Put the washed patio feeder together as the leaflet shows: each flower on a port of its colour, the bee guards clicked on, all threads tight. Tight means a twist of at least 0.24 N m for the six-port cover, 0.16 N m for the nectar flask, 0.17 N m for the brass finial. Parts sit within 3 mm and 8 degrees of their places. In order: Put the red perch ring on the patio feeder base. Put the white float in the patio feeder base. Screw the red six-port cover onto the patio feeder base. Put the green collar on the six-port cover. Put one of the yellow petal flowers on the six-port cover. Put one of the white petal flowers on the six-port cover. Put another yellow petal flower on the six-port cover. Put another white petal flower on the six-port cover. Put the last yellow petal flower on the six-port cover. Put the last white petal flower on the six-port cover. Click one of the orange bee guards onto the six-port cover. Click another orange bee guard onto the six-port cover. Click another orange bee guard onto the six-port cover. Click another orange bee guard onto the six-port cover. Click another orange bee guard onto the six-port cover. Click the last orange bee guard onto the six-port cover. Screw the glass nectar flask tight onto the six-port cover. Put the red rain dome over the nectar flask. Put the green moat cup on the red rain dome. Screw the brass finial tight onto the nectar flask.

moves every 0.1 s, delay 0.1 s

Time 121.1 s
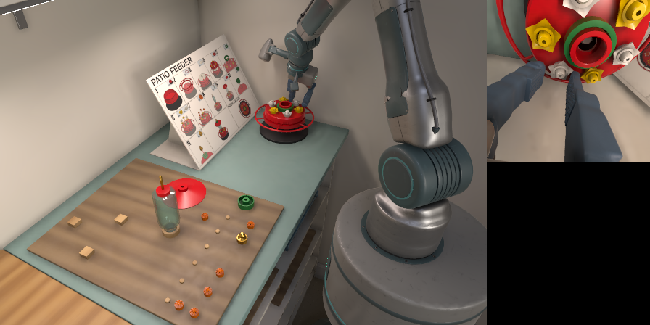C538 R541650533501592538413481547035e566528439

R496480482499494501500
R493481472498487501500
R489488459497477502500
R485497450496469502500
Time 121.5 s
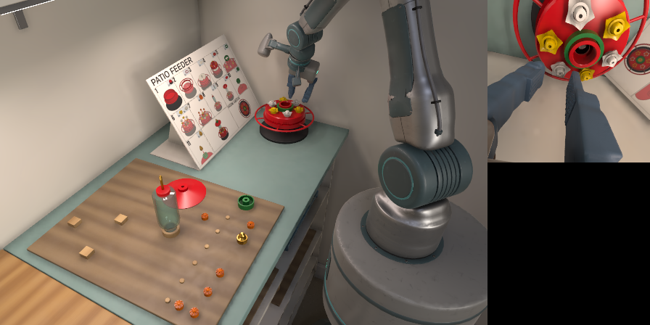C538 R540643526497593537410481539035e568523432

R483501442495464502500
R481502435494461502500
R479503430493461502500
R477505429493463501500
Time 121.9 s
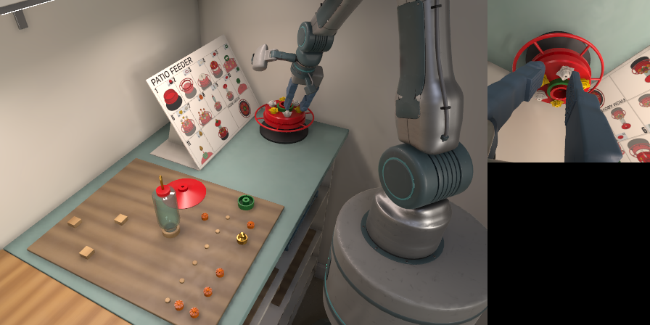C538 R533643503479594526402481493035e572517421

R476506430494467500500
R476507431494470499500
R475507432495473499500
R474508432495475499500
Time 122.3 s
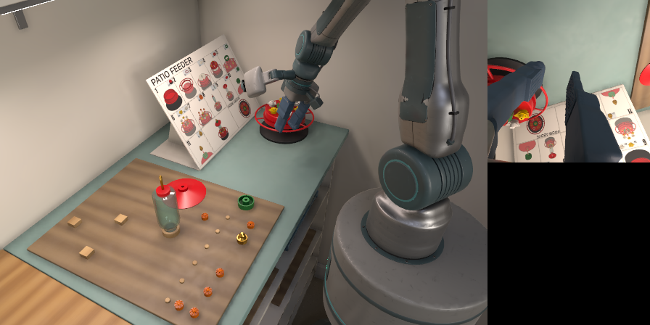C538 R523645475472596507416479449035e572515412

R474508433496477499500
R474509433496478498500
R474509433496479498500
R474509434497479498500
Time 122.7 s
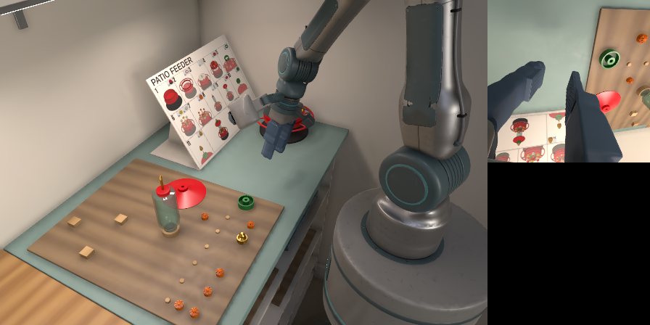C538 R513649447475597493437479425035e568514405

R475509434497478498500
R475509434497478498500
R475509435497479498500
R474509435497479498500
